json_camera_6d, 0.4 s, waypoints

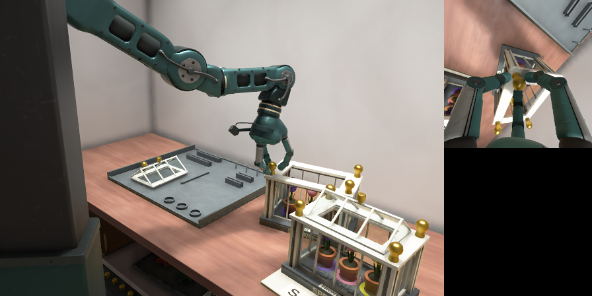R 140 49 1019, 17 83 53, 64 -50 58, 29, tips 0 -23 152, 20 11 152, -19 11 153. Base. Camera 573, 2 -94 -34
{"arm": {"position": [0.140, 0.049, 1.019], "rotation": [-0.751, -0.240, 0.615, 0.639, -0.501, 0.584], "gripper": 0.029, "thumb": [0.000, -0.023, 0.152], "index": [0.020, 0.011, 0.152], "middle": [-0.019, 0.011, 0.153]}, "base": [0.000, 0.000, 0.000]}

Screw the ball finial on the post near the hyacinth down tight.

{"arm": {"position": [0.140, 0.048, 1.020], "rotation": [-0.982, 0.046, -0.183, -0.174, -0.593, 0.786], "gripper": 0.029, "thumb": [0.000, -0.023, 0.152], "index": [0.020, 0.011, 0.152], "middle": [-0.019, 0.011, 0.153]}, "base": [0.000, 0.000, 0.000]}
